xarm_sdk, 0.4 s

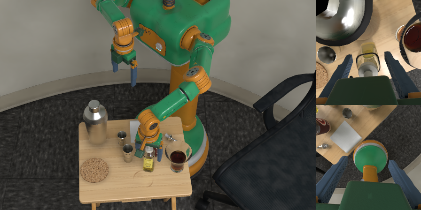R 325 57 896, 0 0 -100, 0 -100 0, 80. L 422 280 739, -8 -4 -100, -48 88 0, 62. Camera 1140 958 2267, -46 -42 -78, -70 71 3
right.set_servo_cartesian([325.0, 56.7, 896.0, 179.9, 0.1, 0.0])
right.set_gripper_position(850)
left.set_servo_cartesian([421.9, 279.8, 738.7, 180.0, -4.9, -151.2])
left.set_gripper_position(660)

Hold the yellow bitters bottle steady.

right.set_servo_cartesian([324.5, 56.8, 889.0, 179.9, 0.0, 0.0])
left.set_servo_cartesian([421.5, 280.4, 731.8, 180.0, -4.9, -151.2])
